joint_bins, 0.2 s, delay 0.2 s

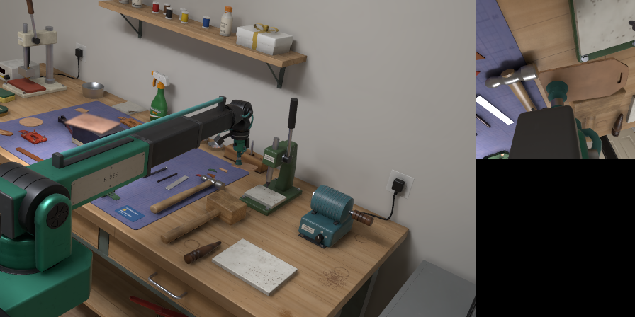R joints -6 89 209 166 -9 -90 6, 901 54 993, 0 -15 -99, 0 -99 15, 0. Torso joints 701. Camera -480 -832 1792, 76 49 -43, 59 -79 15

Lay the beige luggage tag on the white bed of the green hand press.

129 125 129 129 129 131 127 0 128
